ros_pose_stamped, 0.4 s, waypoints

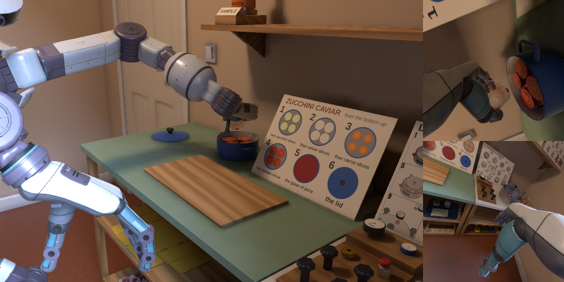R 491 -490 186, 0 0 -100, 100 0 0, 119, tips 21 -14 152, 30 130 154, 6 130 155. L 875 445 149, -19 90 -40, -98 -20 0, 58, tips 22 -16 153, 30 -94 154, 6 -96 155. Base. Camera 608 -1015 543, 11 94 -32, 99 -12 0
right_pose: {position: {x: 0.4906, y: -0.4903, z: 0.1857}, orientation: {x: 0.707, y: 0.707, z: 0.000, w: 0.000}}
right_gripper: {position: 0.1190}
right_thumb: {thumb_x: 0.0213, thumb_y: -0.0136, thumb_z: 0.1519}
right_index: {index_x: 0.0300, index_y: 0.1296, index_z: 0.1536}
right_middle: {middle_x: 0.0057, middle_y: 0.1302, middle_z: 0.1545}
left_pose: {position: {x: 0.8752, y: 0.4452, z: 0.1492}, orientation: {x: -0.648, y: 0.528, z: 0.426, w: 0.346}}
left_gripper: {position: 0.0582}
left_thumb: {thumb_x: 0.0220, thumb_y: -0.0161, thumb_z: 0.1531}
left_index: {index_x: 0.0299, index_y: -0.0937, index_z: 0.1544}
left_middle: {middle_x: 0.0059, middle_y: -0.0957, middle_z: 0.1546}
base: {forward: 0.0000, left: 0.0000, turn_left: 0.000}

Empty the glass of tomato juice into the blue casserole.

right_pose: {position: {x: 0.4905, y: -0.4905, z: 0.1859}, orientation: {x: 0.707, y: 0.707, z: 0.000, w: 0.000}}
left_pose: {position: {x: 0.8728, y: 0.4534, z: 0.1474}, orientation: {x: -0.677, y: 0.551, z: 0.377, w: 0.308}}
left_gripper: {position: 0.0432}
left_thumb: {thumb_x: 0.0234, thumb_y: -0.0421, thumb_z: 0.1490}
left_index: {index_x: 0.0300, index_y: -0.0784, index_z: 0.1519}
left_middle: {middle_x: 0.0057, middle_y: -0.0866, middle_z: 0.1521}
base: {forward: -0.0001, left: 0.0001, turn_left: 0.000}
